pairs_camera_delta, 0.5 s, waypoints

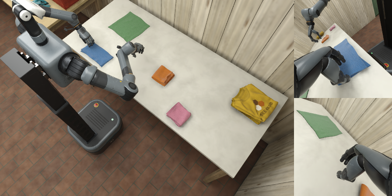R -79 -337 1644, 4 43 90, 45 -81 37, 31, tips 17 23 123, 26 71 125, 6 70 124, -15 71 121. L -489 -448 1788, 12 50 86, -75 -53 41, 44, tips 17 -17 124, 26 -77 125, 6 -77 125, -15 -77 121. Base. Camera 2230, -4 -44 -90

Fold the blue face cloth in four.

R: position x=+0 y=+0 z=+0 thumb thumb_x=+0 thumb_y=-1 thumb_z=+0 index index_x=+0 index_y=+0 index_z=+0 middle middle_x=+0 middle_y=+1 middle_z=+0 ring ring_x=+0 ring_y=+1 ring_z=+0 | L: position x=-6 y=+15 z=+12 rotation rx=+0.0 ry=+0.3 rz=+0.5 grip=-1 thumb thumb_x=+0 thumb_y=-1 thumb_z=+0 index index_x=+0 index_y=-1 index_z=+0 middle middle_x=+0 middle_y=+0 middle_z=+0 ring ring_x=+0 ring_y=+0 ring_z=+0 | base forward=+0 left=+0 turn_left=+0.0
